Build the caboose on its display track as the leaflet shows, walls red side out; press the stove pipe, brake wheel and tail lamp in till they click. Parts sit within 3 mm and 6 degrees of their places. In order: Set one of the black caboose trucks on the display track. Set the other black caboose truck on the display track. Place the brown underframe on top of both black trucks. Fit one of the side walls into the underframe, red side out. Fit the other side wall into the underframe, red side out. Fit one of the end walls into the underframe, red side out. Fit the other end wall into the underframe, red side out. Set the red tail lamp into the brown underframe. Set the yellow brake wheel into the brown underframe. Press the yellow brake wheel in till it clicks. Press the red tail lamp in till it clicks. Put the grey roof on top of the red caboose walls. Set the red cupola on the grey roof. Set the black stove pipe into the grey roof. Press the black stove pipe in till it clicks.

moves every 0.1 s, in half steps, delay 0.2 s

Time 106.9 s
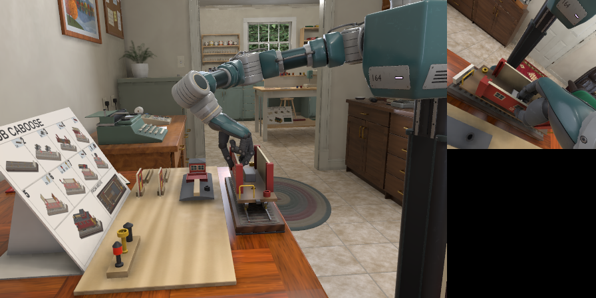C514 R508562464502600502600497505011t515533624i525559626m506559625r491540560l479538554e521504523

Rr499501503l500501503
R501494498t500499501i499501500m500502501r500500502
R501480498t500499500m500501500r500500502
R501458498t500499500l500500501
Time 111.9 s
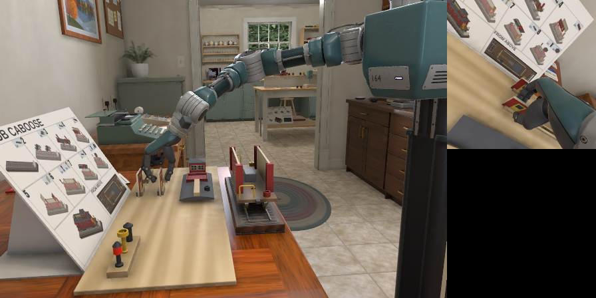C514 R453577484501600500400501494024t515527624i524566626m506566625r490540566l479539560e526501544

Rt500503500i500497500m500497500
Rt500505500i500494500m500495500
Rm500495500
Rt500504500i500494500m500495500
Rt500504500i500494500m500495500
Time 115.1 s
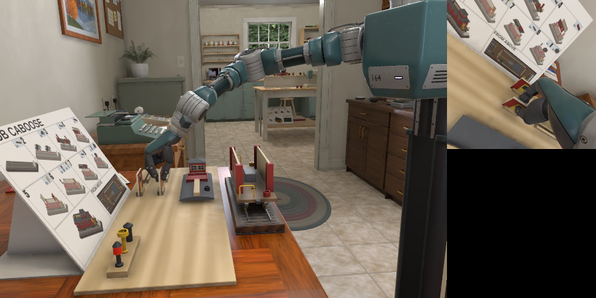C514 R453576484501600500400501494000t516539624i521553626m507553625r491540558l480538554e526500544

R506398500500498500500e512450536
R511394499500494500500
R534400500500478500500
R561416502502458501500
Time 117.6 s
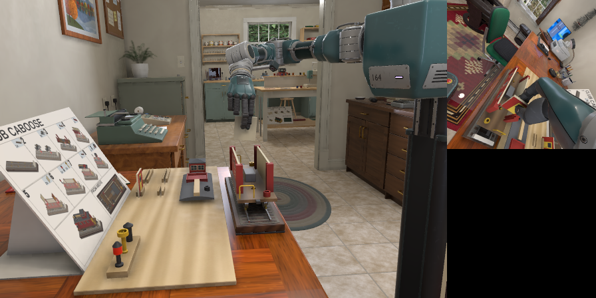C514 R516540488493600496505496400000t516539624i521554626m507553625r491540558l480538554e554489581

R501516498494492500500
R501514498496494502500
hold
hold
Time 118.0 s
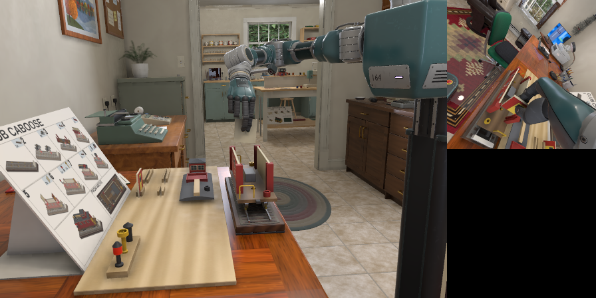C514 R516542488493600493509493401000t516539624i521554626m507553625r491540558l480538554e554490581

Re517490514
hold
R501502496
hold
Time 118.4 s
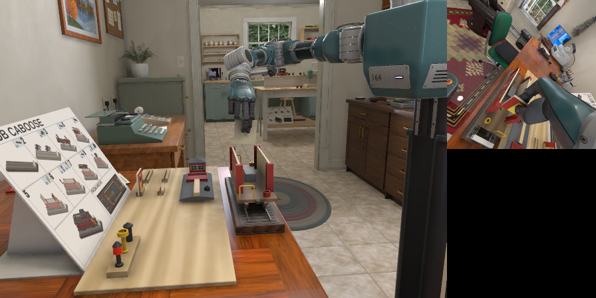C514 R516543488493599492510493401000t516539624i521554626m507553625r491540558l480538554e554490581

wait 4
R501504496
hold
hold
R501502496
hold
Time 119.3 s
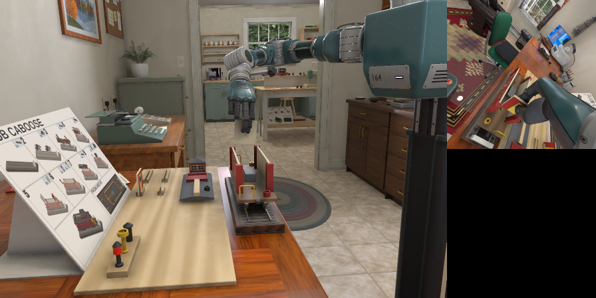C514 R516543488493599492510493401000t516539624i521554626m507553625r491540558l480538554e554489581

hold
R503504497498500499500
R503506497
R501508498
R500508497500500500500
R503510497
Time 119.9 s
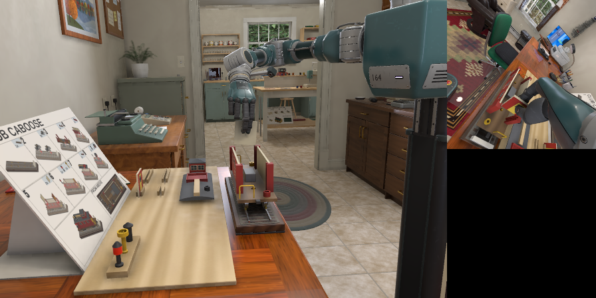C514 R516544488493599491510492401000t516539624i521554626m507553625r491540558l480538554e554489581

hold
R505508497
R503508497500500497500
R498510496501500493500
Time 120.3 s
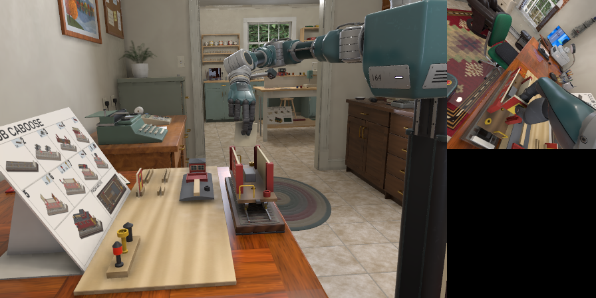C514 R516545488493599491510491401000t516539624i521554626m507553625r491540558l480538554e554490582

R495508496502500491500
R494506495501500490500
R495506496501500490500
R497504497501500493500
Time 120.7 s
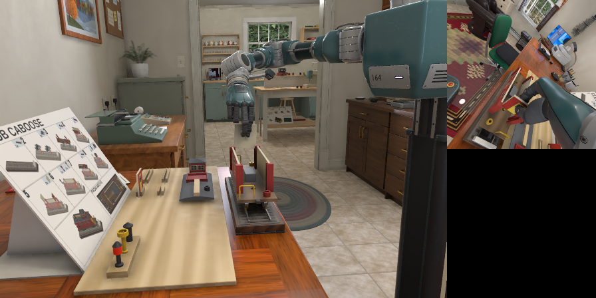C514 R515546488498600491510491401000t516539624i521554626m507553625r491540558l480538554e553490581

hold
R501502496
hold
hold
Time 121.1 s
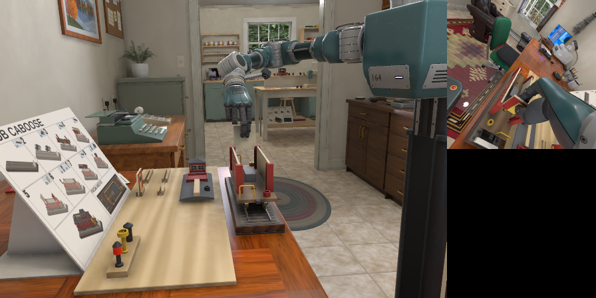C514 R515546488502600491510491401000t516539623i521554626m507553625r491540558l480538554e552490580

hold
R501516498
R500530500
R500546500
R501552498
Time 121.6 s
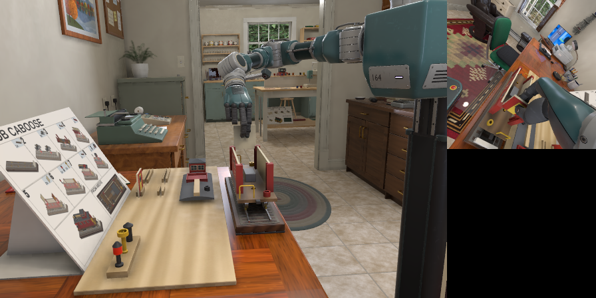C514 R515547488502600491509491401000t516540623i521554626m507553625r491540558l480538554e552490580

R504556498
R503552500
R503540500e512500510
R501526498
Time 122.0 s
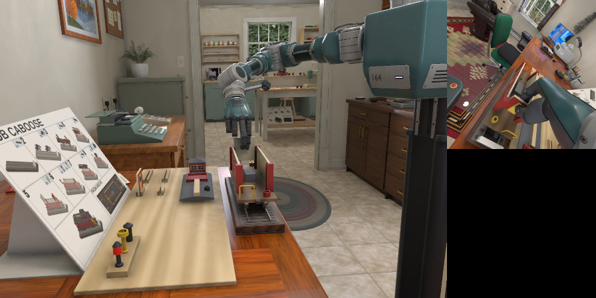C514 R515557488502600491509491401000t516540623i521554626m507554625r491540558l480538554e551493579

hold
hold
hold
hold
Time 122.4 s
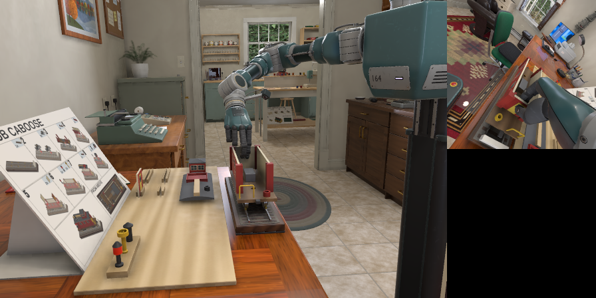C514 R515562488502600491509490401000t516540623i521554626m507554625r491540558l480538554e550494578

Rt501513495i499493497m499494497l499500500
R503504497t500499500i500499500m500499500l500500501
Ri500501500m500501500l501500500
Rt500499500i500501500m500502500l501500500
Rt500499500i499502500
Rt500498500i499503500m500503500
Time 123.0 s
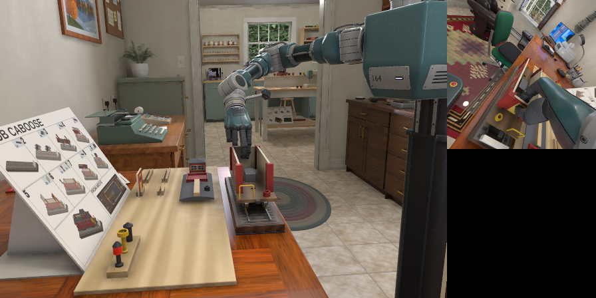C514 R515562488502600491509491401002t516538624i521555627m507555626r491540558l479538555e550494578

Rt500490500i500511499m500510499r500500502l500500501
Ri502510499l500500503
Rt500494500i502507499m500506500r499501505
Ri503502500r499500504
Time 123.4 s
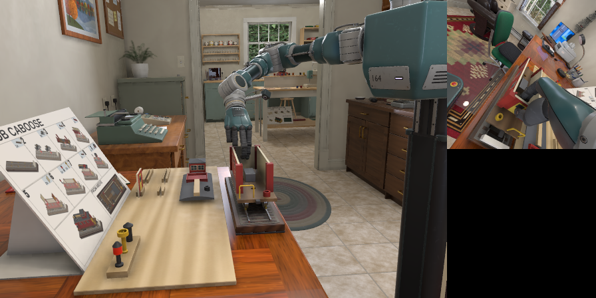C514 R515562488502600491509491401010t515534624i520559626m507559625r491540559l479538554e550494578

Rl500500501
R501498498t500499500m499501500r500500502l500501501
R501486498r500500502
R501468496r500500502l500501501
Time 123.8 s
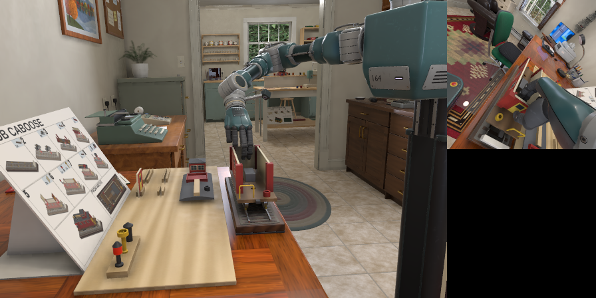C514 R515562488502600491509491401023t515528624i523566625m507565625r490540563l479538557e550494578

R500440494l500500501
R488424495500506500500l500500501
R454442493501528498500
R417476490504550498500
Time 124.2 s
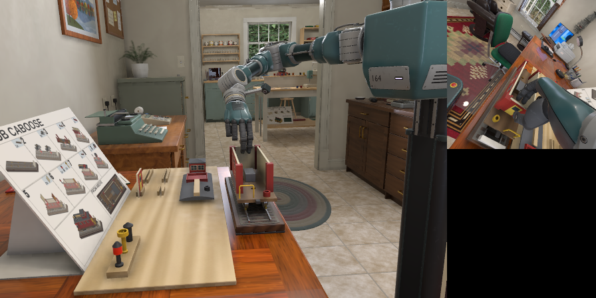C514 R515556488502600491509491401024t515528624i524566626m506566625r490540565l478539559e551492579

R393502488505564497500
R388514487504568498500t500500501e479488485
R388518487504568498500
R390518488506568500500
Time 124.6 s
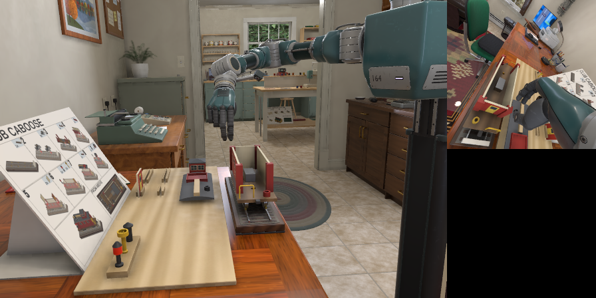C514 R501548487501600492481493402024t515528624i524566626m506566625r490540566l478539559e549490577

R390520488506568500500
R388518487506568500500
R388518487506568500500
R390520488506568500500e460500442
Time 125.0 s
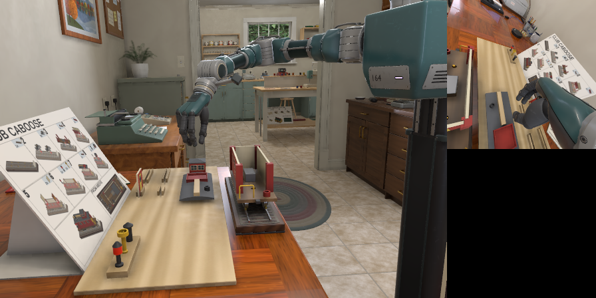C514 R478551486500600495438496422024t515527625i524566626m506566625r490540566l478539559e540488568

R391520489504568501500e459500434
R396520490504564501500e458504425
R408524491504556501500e464508425
R428534492504546501500
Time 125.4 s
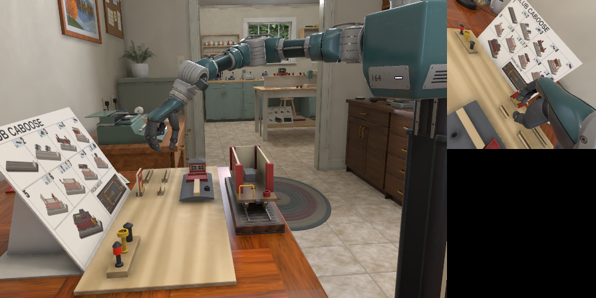C514 R455555484500600498409499458024t515528625i524566626m506566625r490540566l478539559e529488553

R454542495504530501500
R476546498503518500500
R493538499
R498526499
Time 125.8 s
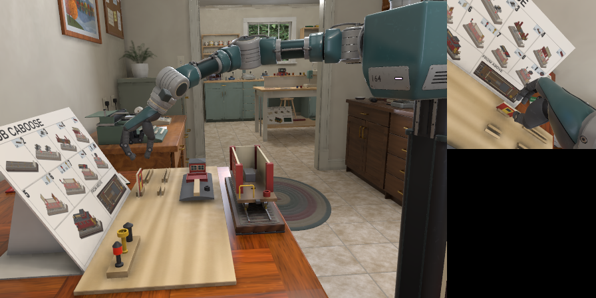C514 R439560482500600500401500489024t515528625i524566626m506566625r490540566l478539559e523491537

hold
R504506498
hold
hold
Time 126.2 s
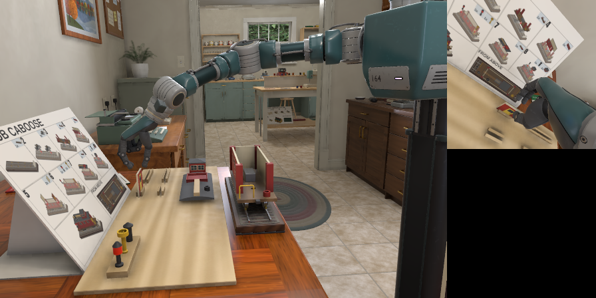C514 R438566483501600500400501492024t515528625i524566626m506566625r490540566l478539559e522494534

hold
hold
hold
R504500501
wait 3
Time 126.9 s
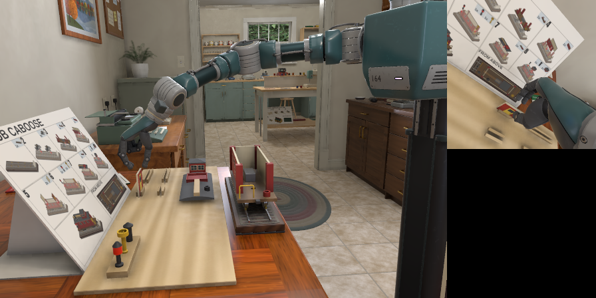C514 R438566483501600500400501492024t515528625i524566626m506566625r490540566l478539559e522494534

R504508498
R504518498500502500500
R506534500
R504542501499504502500
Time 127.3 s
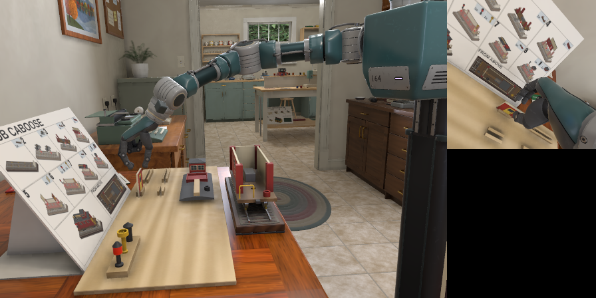C514 R438567483501600500400501492024t515528625i524566626m506566625r490540566l478539559e522494535

R503542500
R503536500
R504526498
R504516498
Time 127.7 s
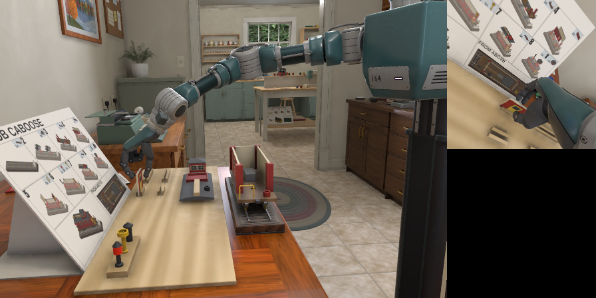C514 R438575483500600500400500494024t515528625i524566626m506566625r490540566l478539559e522498533

hold
R504502498
hold
hold
hold
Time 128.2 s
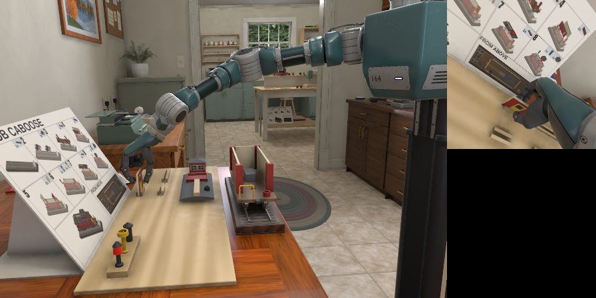C514 R438577483500600500400500494024t515528625i524566626m506566625r490540566l478539559e522500533

Rt500506500i500494500m500495500
hold
Rt500506500i500494500m500495500
Rt500506500i500494500m500495500
Rt499505500i500494500m500495500
Rt499505500i500494500m500495500
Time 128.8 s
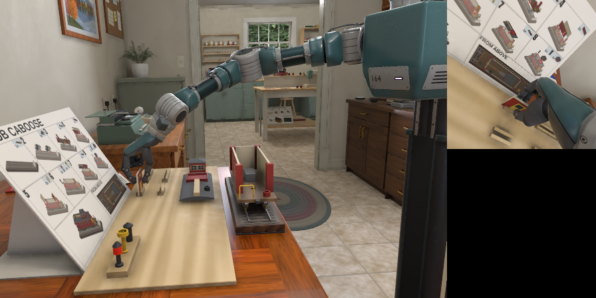C514 R438577483500600500400500494013t516533625i524560626m506562625r490540566l478539559e522500533

Rt500506500i500494500m500495500
Rt500501499i500498499m500495500
Rt500504499i499496499m500499500
Rt501515495i498492497m500496497r500501499l501501499
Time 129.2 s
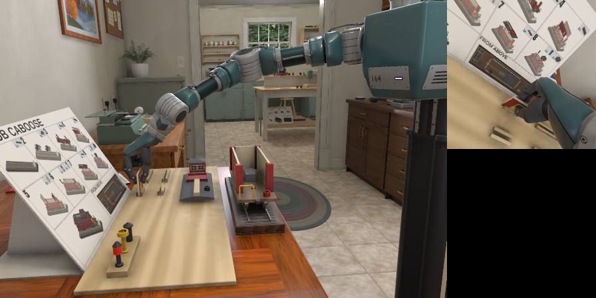C514 R438577483500600500400500494003t515538625i524555627m506556626r490540566l478539559e522500533

Rt503526490i497488495m500492495r500500497l501501498
Rt504531486i496484493m499487493l501501497
Rr500500497
Rr500500497l500500498
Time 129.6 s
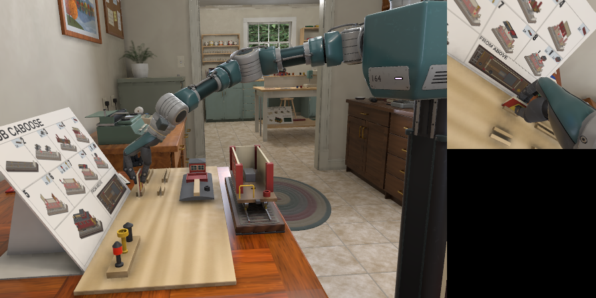C514 R438577483500600500400500495000t515539625i524554626m506555625r490540565l479539558e522500533

Ri495484493r500500497l500500498
Rr500500497l500500498
hold
Rr500501498l502498500
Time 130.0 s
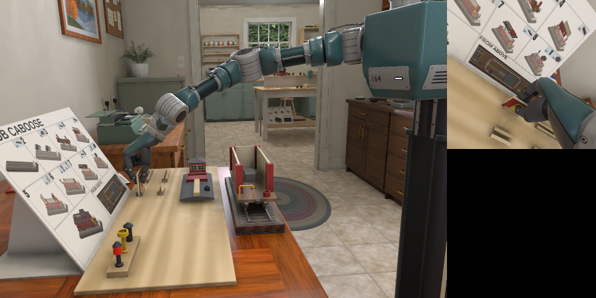C514 R438577483500600500400500495000t515540625i525553626m506554625r490540561l479540555e522500533

hold
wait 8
R504490498
R504474498
R503446497e504468527
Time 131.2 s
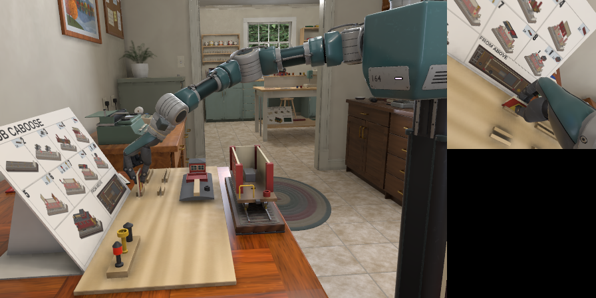C514 R438577483500600500400500494000t515540625i524554626m506554625r490541559l480538554e522500533

R503426500e504456529
R501410498e507450532
R503406500
R503414497
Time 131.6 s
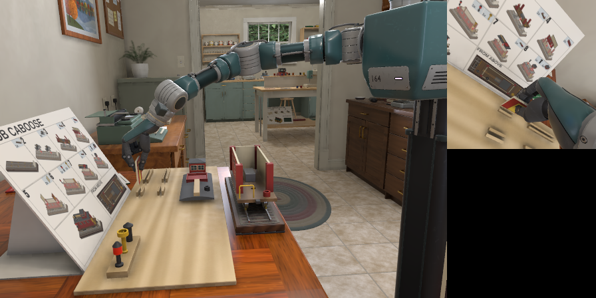C514 R438566483500600500400500494000t514540625i524553626m506554625r490541559l480538554e522495535

R503424497
R503440497
R504452498
R504468498
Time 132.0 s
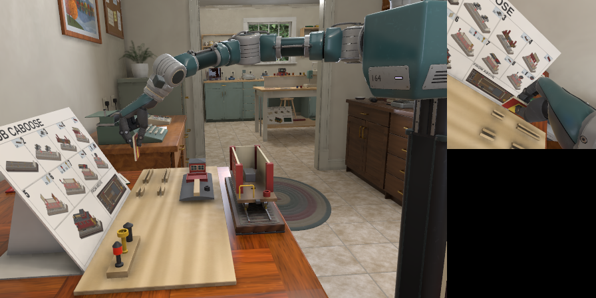C514 R438550483500600500400500494000t514540625i524553626m506554625r490541559l480538554e523487537

R503480500
R501490498
hold
hold
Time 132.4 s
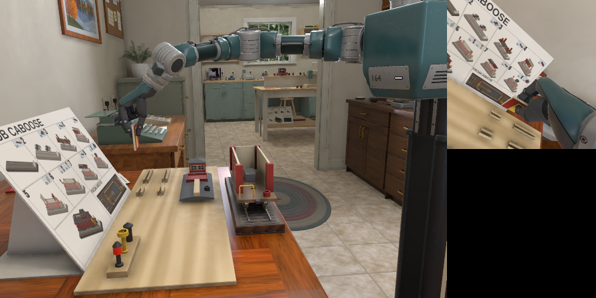C514 R438543483500600500400500494000t514540625i524553626m506554625r490541559l480538554e523484538

hold
B497505500
B492513500
B486524500
B480533500
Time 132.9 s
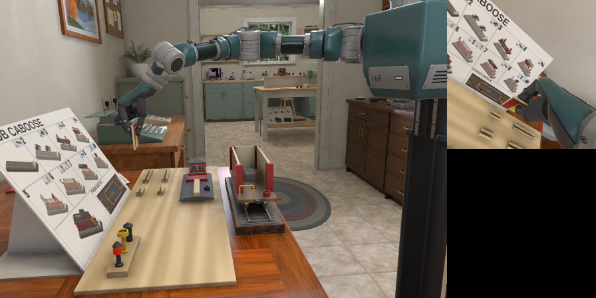C514 R438543483500600500400500494000t514540625i524553626m506554625r490541559l480538554e523484538

B474541500
B469548500
B466553500
B464557500
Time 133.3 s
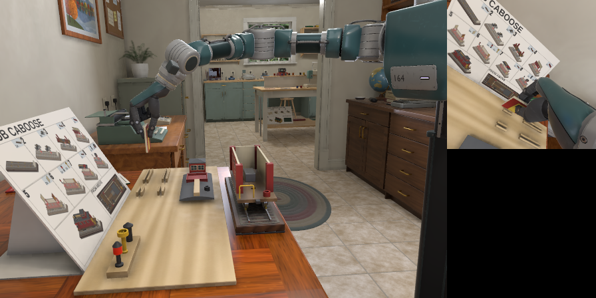C514 R451542472500600500400500494000t514540625i524553626m506554625r490541559l480538554e534483529

B462560500
B462562500
B462561500
B464558500
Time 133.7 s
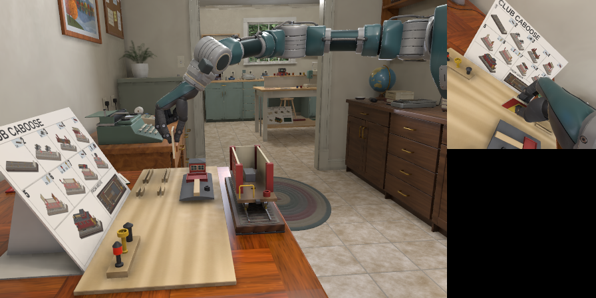C514 R472542454500600500400500494000t514540625i524553626m506554625r490541559l480538554e555484512

B466556503
B471549501
B475541499
B481534498
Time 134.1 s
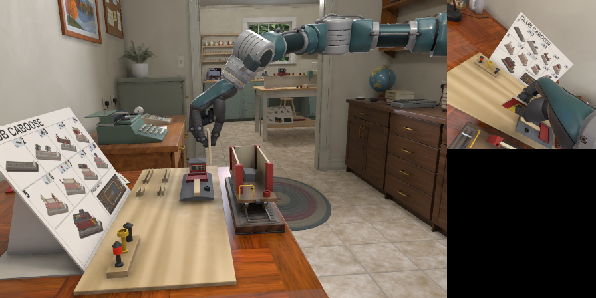C514 R493542435500600500400500494000t514540625i524553626m506554625r490541559l480538554e576484493

B485524498
B491512500
hold
hold
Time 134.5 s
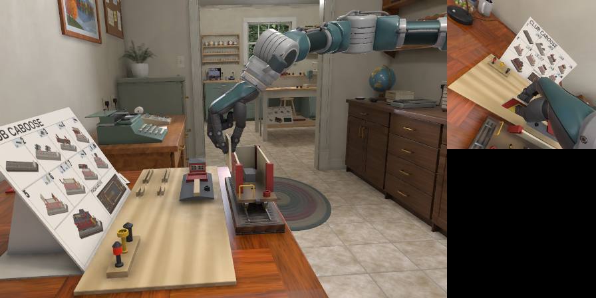C514 R504542427500600500400500495000t514540625i524553626m506554625r490541559l480538554e589485484

hold
hold
hold
hold
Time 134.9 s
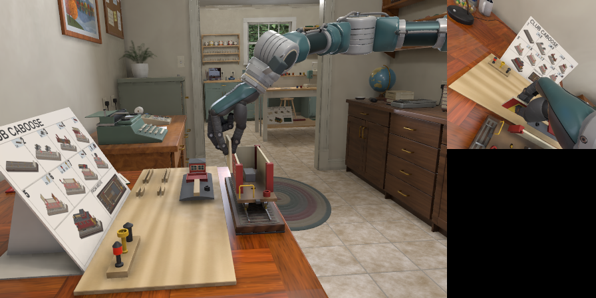C514 R503543427500600500400500494000t514540625i524553626m506554625r490541559l480538554e590485483

hold
hold
R504500501500508500500
R509498505500520500500
R514498509503536500500
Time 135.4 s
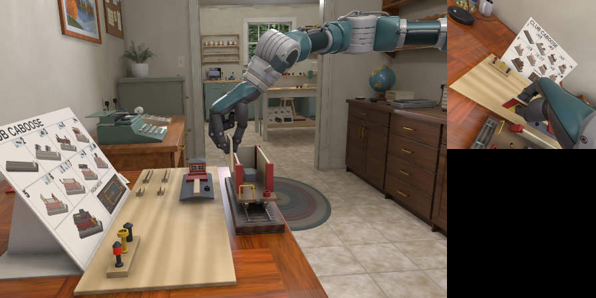C514 R504542426500600500400500494000t514540625i524553626m506554625r490541559l480538554e590484484

R518496513504552498500
R520496517504564498500
R522496521504570498500e488480458
R522498521507574498500
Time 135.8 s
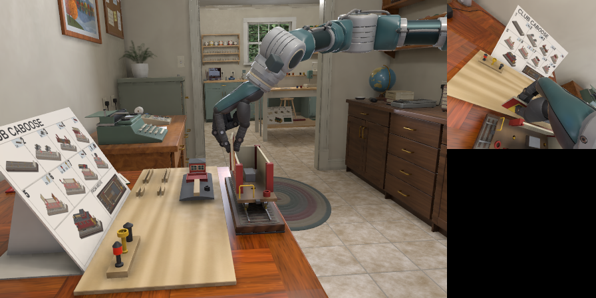C514 R506542428501600501401501517000t514540625i524553626m506554625r490541559l480538554e589483482

R522496521507574498500
R522496521505574497500
R522496524505574497500
R523496522505572497500
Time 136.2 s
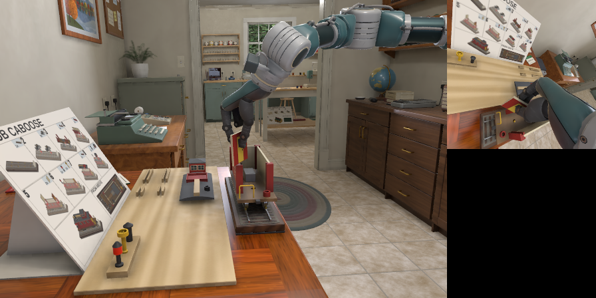C514 R510541433503600503421500562000t514540625i524553626m506554625r490541559l480538554e587482474

R522498521504570498500
R520498520504562498500e494500445
R518498515504554498500
R514496512504544498500
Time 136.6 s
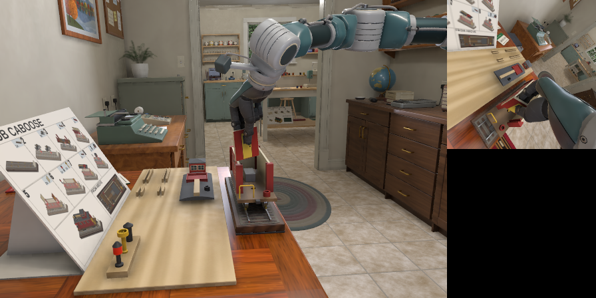C514 R514540437507600503461499592000t514540625i524553626m506554625r490541559l480538554e586484464

R514500509501534498500
R509504508501522498500
R507508504503514500500
hold
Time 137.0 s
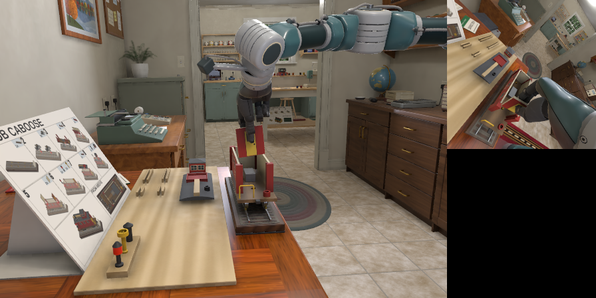C514 R516540440509600503492498600000t514540625i524553626m506554625r490541559l480538554e585485456

R504502498
hold
hold
hold
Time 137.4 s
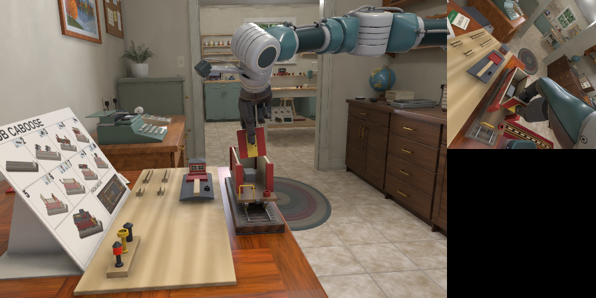C514 R517541440510599504498497600000t514540625i524553626m506554625r490541559l480538554e585486454

hold
R506504500
R508510499497498500500
R509512502
R509510502
hold
